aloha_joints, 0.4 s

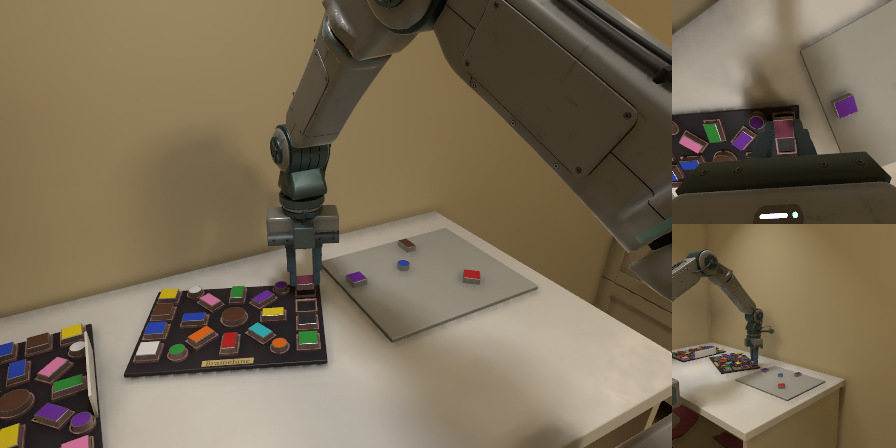R joints -10 53 -6 83 7 44 23, 652 66 38, 0 1 -100, -37 -93 -1, 27. Torso joints 538. Base. Camera 31 319 469, 80 -40 -45, -45 -89 -1
[-0.170, 0.927, -0.098, 1.450, 0.125, 0.775, 0.396, 0.25, 0.538, 0.000, 0.000, 0.000]

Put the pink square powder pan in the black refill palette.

[-0.168, 0.950, -0.095, 1.448, 0.128, 0.753, 0.394, 0.21, 0.538, 0.000, 0.000, 0.000]
